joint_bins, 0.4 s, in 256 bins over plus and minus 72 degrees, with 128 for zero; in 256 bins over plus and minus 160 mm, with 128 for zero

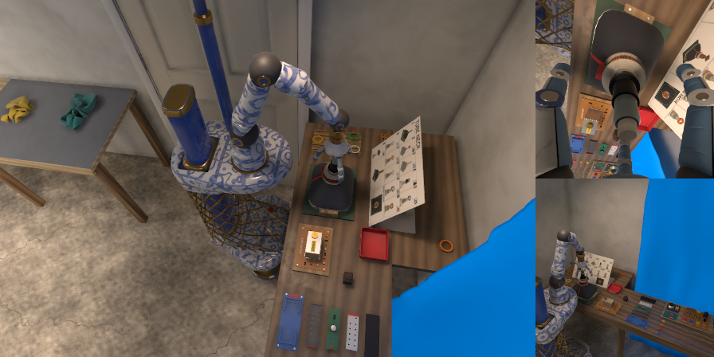R joints 15 14 22 128 -10 37 23, 411 25 238, 4 -1 -100, 99 -17 4, 142, tips 0 -83 147, 70 40 147, -71 41 147. Torso joints 589. Base. Camera 390 -774 1366, -17 51 -84, 98 20 -8

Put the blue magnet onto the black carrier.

131 115 130 121 137 146 119 208 128 140 129 116 121 129 139 122 128 128 128 128 128
